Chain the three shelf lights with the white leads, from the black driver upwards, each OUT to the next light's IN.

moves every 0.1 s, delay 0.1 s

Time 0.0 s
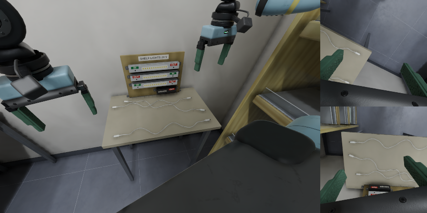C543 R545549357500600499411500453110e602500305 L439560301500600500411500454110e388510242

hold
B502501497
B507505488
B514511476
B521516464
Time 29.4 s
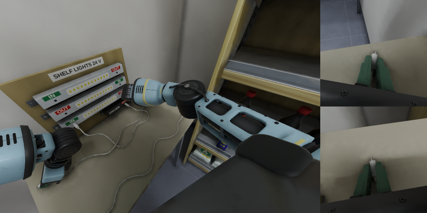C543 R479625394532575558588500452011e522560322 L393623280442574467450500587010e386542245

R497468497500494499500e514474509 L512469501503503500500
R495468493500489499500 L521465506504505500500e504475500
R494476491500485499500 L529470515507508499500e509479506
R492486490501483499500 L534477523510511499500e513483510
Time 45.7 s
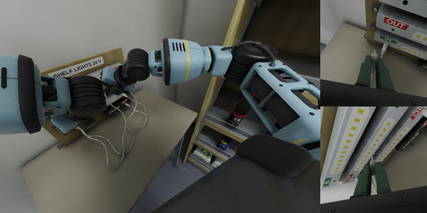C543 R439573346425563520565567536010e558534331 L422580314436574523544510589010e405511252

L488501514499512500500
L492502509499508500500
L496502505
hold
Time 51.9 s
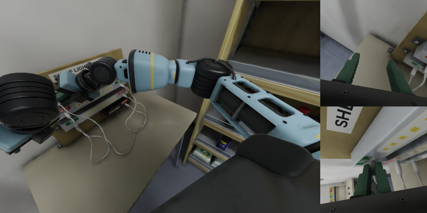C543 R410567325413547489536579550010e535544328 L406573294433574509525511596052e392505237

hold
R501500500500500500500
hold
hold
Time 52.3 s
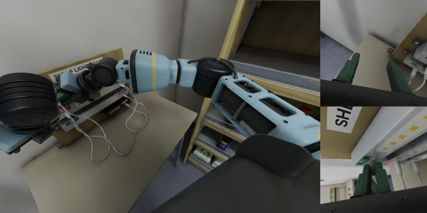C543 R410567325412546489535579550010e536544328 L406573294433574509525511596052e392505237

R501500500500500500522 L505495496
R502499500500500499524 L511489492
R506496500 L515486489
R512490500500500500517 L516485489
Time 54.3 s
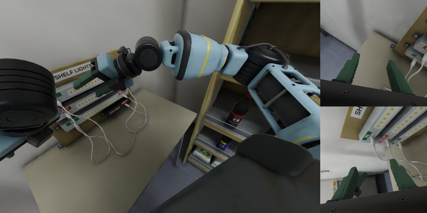C543 R442554323412547489536579550060e567536331 L414565287433574509525511596052e395500235

hold
hold
hold
hold
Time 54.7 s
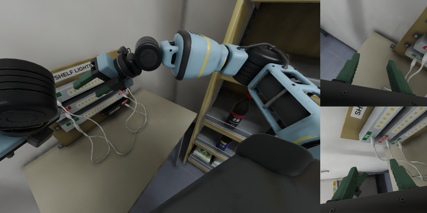C543 R442554323412547489536579550060e567536331 L414565287433574509525511596052e395500235

done
